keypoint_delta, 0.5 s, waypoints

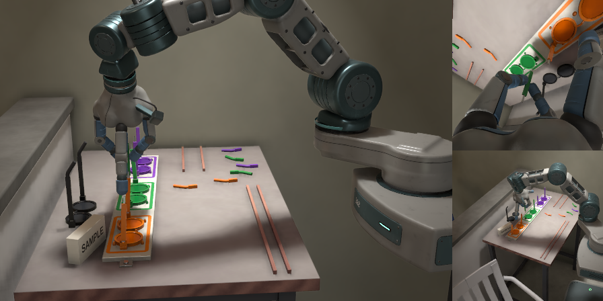R -199 368 1120, -3 94 34, -100 -1 -6, 6, tips 0 -12 157, 115 0 145, 0 13 157, -119 0 143. Base. Camera 494, 0 31 95, 100 0 0

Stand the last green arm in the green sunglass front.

R500535500494501498506501499t500502499i500500500m500497499r499500500
